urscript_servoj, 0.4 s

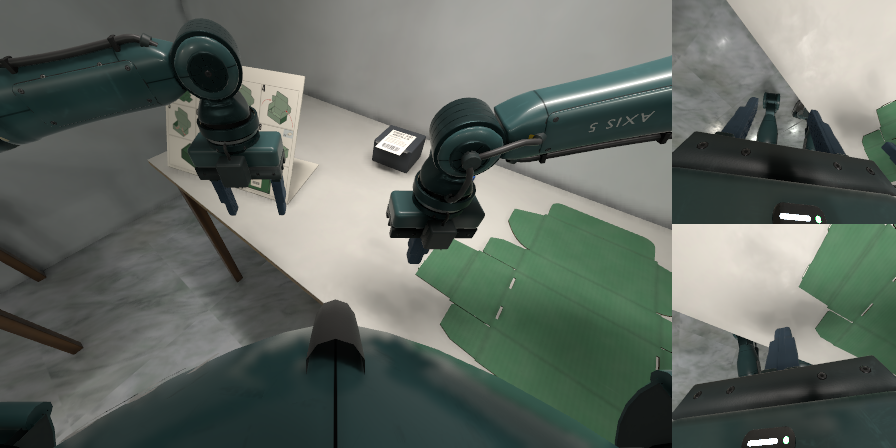R joints 118 38 -118 127 -77 70 -99, 343 -128 129, 0 0 -100, 0 -100 0, 0. L joints 96 39 -85 112 97 -97 74, 404 130 180, 0 0 -100, 1 -100 0, 70. Torso joints 329. Base. Head 0 49. Camera 108 1 474, 66 0 -75, 0 -100 0
servoj([2.0620, 0.6655, -2.0523, 2.2147, -1.3524, 1.2152, -1.7196]) # right
rq_move(255) # right
servoj([1.6697, 0.6826, -1.4767, 1.9590, 1.7011, -1.6861, 1.2957]) # left
rq_move(94) # left
set_torso([0.329])
set_base([0.000, 0.000, 0.0000])
set_head([-0.0014, 0.8508])

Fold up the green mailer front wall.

servoj([2.0624, 0.6665, -2.0523, 2.2158, -1.3527, 1.2148, -1.7191]) # right
servoj([1.6704, 0.6822, -1.4769, 1.9599, 1.7010, -1.6865, 1.2969]) # left
set_base([-0.024, -0.037, -0.2032])
